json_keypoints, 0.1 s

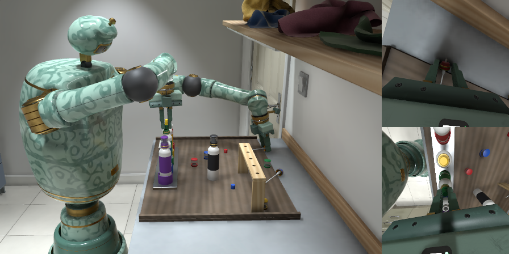R 343 47 174, 2 -1 -100, 90 44 1, 13. L 689 310 19, 22 12 -97, 48 -87 0, 31. Base. Camera 715 -1080 570, -23 92 -32, 97 24 0
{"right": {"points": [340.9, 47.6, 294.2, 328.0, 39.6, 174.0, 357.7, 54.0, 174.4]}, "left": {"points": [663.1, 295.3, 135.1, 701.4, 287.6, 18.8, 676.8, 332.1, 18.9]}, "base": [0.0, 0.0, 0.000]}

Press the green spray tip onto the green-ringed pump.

{"right": {"points": [342.2, 47.3, 281.9, 334.4, 41.4, 161.8, 352.8, 50.3, 161.9]}, "left": {"points": [664.1, 296.5, 134.0, 702.3, 288.8, 17.7, 677.6, 333.3, 17.7]}, "base": [0.0, 0.1, 0.000]}
